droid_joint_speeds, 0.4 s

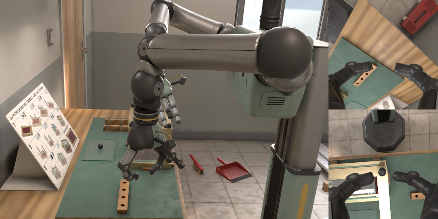R joints 112 21 -107 116 -69 36 95, 356 -45 224, -37 4 -93, 1 100 4, 28, tips 0 -24 129, 23 103 129, 0 22 130, -23 102 129. L joints 130 65 -129 114 -82 14 -11, 457 386 219, 0 -1 -100, 82 57 0, 34, tips 0 27 129, 23 -102 129, 0 -25 131, -23 -100 131. Torso joints 791. Base. Camera 476 1161 656, -7 -95 -32, -100 6 5

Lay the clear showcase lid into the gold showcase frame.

[0.00, 0.00, 0.00, 0.00, 0.00, 0.00, -0.01, 0.72, 0.000, -0.018, 0.017, 0.000, 0.000, 0.000, 0.000, 0.017, 0.017, 0.000, 0.000, 0.000, 0.00, 0.00, 0.00, 0.00, 0.00, 0.00, 0.00, 0.73, 0.000, 0.000, 0.000, 0.000, 0.000, 0.000, 0.000, 0.000, 0.000, 0.000, 0.000, 0.000, 0.000, 0.000, 0.000, 0.000]
